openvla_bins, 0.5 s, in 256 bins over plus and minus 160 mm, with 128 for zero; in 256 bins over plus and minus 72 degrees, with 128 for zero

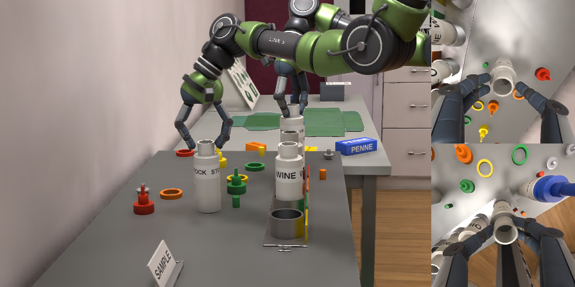R 180 -82 1552, 6 96 27, 61 -24 75, 28, tips 0 -22 144, 12 24 147, -12 24 146. L -23 -4 1407, 6 97 24, -99 9 -11, 42, tips 0 30 145, 12 -29 146, -12 -29 146. Base. Camera 483, -3 -97 -23

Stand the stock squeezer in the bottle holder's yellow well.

129 135 130 128 128 128 28 128 128 128 128 128 128 128 128 128 128 130 129 128 128 128 55 128 124 128 128 132 128 128 132 128 128 128 128
